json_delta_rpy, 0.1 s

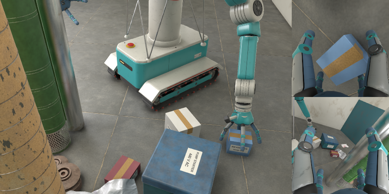R 422 -121 460, -3 100 -7, 97 1 -24, 126, tips 0 -73 123, 72 0 123, 0 72 123, -72 0 123. L 89 597 60, 20 31 -93, 66 -74 -10, 126, tips 0 73 123, 73 0 123, 0 -72 123, -73 0 123. Camera 824 950 840, -47 -63 -61, -80 60 0

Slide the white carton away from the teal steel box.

{"left": {"position": {"x": -1.7, "y": -2.4, "z": 10.4}}}
